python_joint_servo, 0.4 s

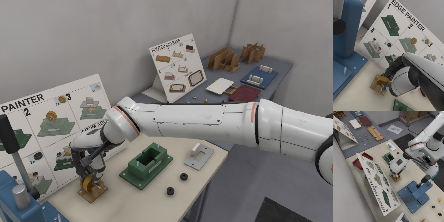R joints -16 24 84 -21 41 5, 751 194 70, -1 0 -100, 99 10 -1, 12, tips 21 50 177, 33 83 178, 9 84 178, -14 60 80, -31 60 72. Torso joints 328. Camera 283 455 643, 52 -66 -54, -75 -66 8
arm.servo_j([-0.275, 0.420, 1.472, -0.364, 0.723, 0.096])
arm.gripper.move(0.012)
arm.move_thumb(0.021, 0.050, 0.177)
arm.move_index(0.033, 0.083, 0.178)
arm.move_middle(0.009, 0.084, 0.178)
arm.move_ring(-0.014, 0.060, 0.080)
arm.move_little(-0.031, 0.060, 0.072)
torso.move(0.328)

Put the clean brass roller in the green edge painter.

arm.servo_j([-0.277, 0.403, 1.433, -0.373, 0.786, 0.067])
arm.gripper.move(0.000)
arm.move_thumb(0.023, 0.071, 0.169)
arm.move_index(0.032, 0.073, 0.175)
arm.move_middle(0.009, 0.073, 0.173)
arm.move_ring(-0.015, 0.061, 0.079)
